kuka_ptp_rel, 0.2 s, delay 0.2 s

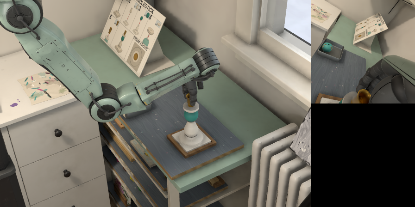R joints 16 22 90 38 -106 -74, 597 -22 231, -1 0 -100, 34 94 0, 22, tips 19 35 149, 31 76 150, 8 77 149, -13 49 75. Torso joints 839. Camera -182 -1265 1356, 36 70 -62, 87 -49 -5

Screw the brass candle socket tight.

PTP_REL {A1 -2.01, A2 -4.54, A3 6.31, A4 -7.61, A5 7.07, A6 16.05}
GRIP(7.4)
SET_ring({ring_x 0.0, ring_y 1.0, ring_z -2.0})
